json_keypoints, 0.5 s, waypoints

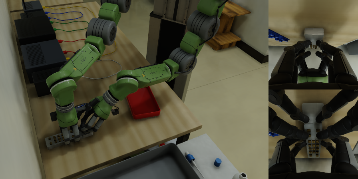R 669 -109 799, 3 -2 -100, 58 81 0, 39, tips 18 -26 145, 18 28 146, -18 28 146, -18 -27 146. L 631 -81 823, 61 -45 -65, 60 80 0, 13, tips 18 14 147, 18 -14 147, -18 -15 146, -18 15 147. Base. Camera 1076 356 1555, -67 -33 -66, -48 88 4
{"right": {"points": [665.9, -106.4, 918.7, 652.3, -132.7, 798.7, 686.5, -85.0, 798.8], "thumb": [18.4, -26.4, 145.3], "index": [18.4, 28.2, 145.8], "middle": [-18.4, 28.1, 145.8], "ring": [-18.4, -26.7, 145.5]}, "left": {"points": [557.9, -26.9, 901.8, 640.4, -68.4, 823.4, 620.9, -94.4, 823.4], "thumb": [18.4, 14.2, 146.6], "index": [18.4, -14.4, 146.6], "middle": [-18.4, -14.6, 146.2], "ring": [-18.4, 15.1, 146.7]}, "base": [0.0, 0.0, 0.000]}

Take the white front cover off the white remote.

{"right": {"points": [671.4, -109.6, 924.9, 657.9, -126.6, 804.9, 683.6, -90.9, 805.0], "thumb": [18.4, 9.7, 126.7], "index": [18.4, -23.6, 114.3], "middle": [-18.4, -23.7, 114.2], "ring": [-18.4, 23.8, 114.1]}, "left": {"points": [556.6, -26.3, 889.2, 642.1, -61.4, 809.1, 613.9, -99.0, 809.3], "thumb": [19.4, 19.2, 147.6], "index": [18.4, -23.3, 148.6], "middle": [-18.4, -14.9, 146.1], "ring": [-18.4, 14.6, 146.1]}, "base": [-0.1, 0.0, 0.000]}
